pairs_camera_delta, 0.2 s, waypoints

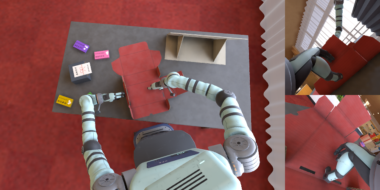R 86 -38 1137, 2 20 98, -100 0 2, 28, tips 13 11 90, 13 67 91, 5 37 62. L -134 13 1054, 68 -2 73, -69 33 65, 49, tips 13 -9 105, 17 -69 105, 4 -71 105. Base. Camera 1886, -2 -21 -98

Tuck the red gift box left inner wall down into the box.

R: position x=+1 y=+2 z=+8 rotation rx=-0.2 ry=+0.0 rz=-0.1 grip=+2 thumb thumb_x=-1 thumb_y=-1 thumb_z=+0 index index_x=-1 index_y=+3 index_z=+2 middle middle_x=+0 middle_y=+0 middle_z=+0 | L: position x=+21 y=-9 z=-9 rotation rx=-1.0 ry=-4.3 rz=+1.5 grip=+10 thumb thumb_x=+0 thumb_y=+3 thumb_z=+0 index index_x=+0 index_y=-4 index_z=+0 middle middle_x=+0 middle_y=-7 middle_z=-1 | base forward=+0 left=+0 turn_left=+0.0
